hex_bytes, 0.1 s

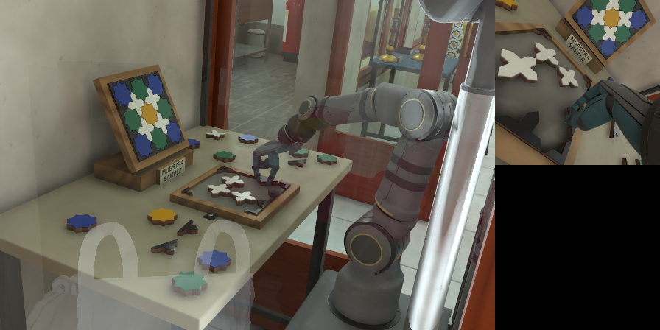R 81 506 1181, 0 100 1, -88 -1 48, 7, tips 14 25 104, 13 50 106, 6 38 53. Base. Camera 533, 3 37 93, 100 -8 0

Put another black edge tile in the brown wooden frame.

800800800800800800F0B8007B281A7F384D819800800800800800800
